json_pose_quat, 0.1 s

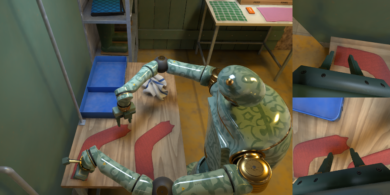R 591 -137 875, 5 4 -100, -89 -46 -7, 53. L 782 137 869, 51 -12 -85, -12 -99 6, 45. Base. Camera 474 552 1796, 0 -69 -72, -100 -1 1
{"right": {"position": [0.591, -0.137, 0.875], "rotation": [0.030, -0.854, 0.518, -0.013], "gripper": 0.053}, "left": {"position": [0.782, 0.137, 0.869], "rotation": [0.048, 0.962, -0.050, 0.266], "gripper": 0.045}, "base": [0.000, 0.000, 0.000]}

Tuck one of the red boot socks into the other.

{"right": {"position": [0.592, -0.137, 0.872]}, "left": {"position": [0.782, 0.137, 0.866]}}
